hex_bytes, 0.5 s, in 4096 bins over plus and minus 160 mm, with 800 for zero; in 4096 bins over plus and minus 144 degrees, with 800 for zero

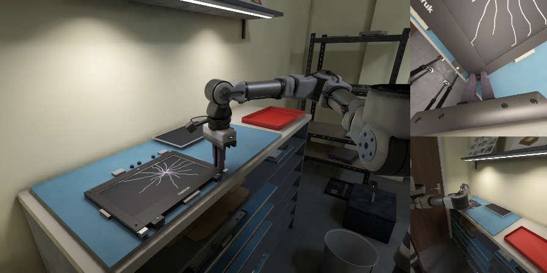R 36 334 627, 0 100 0, -51 0 86, 12. Base. Camera 376, -1 36 93, 100 2 0

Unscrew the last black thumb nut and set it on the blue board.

8047FE7FF7FF7FF477FFF800800800
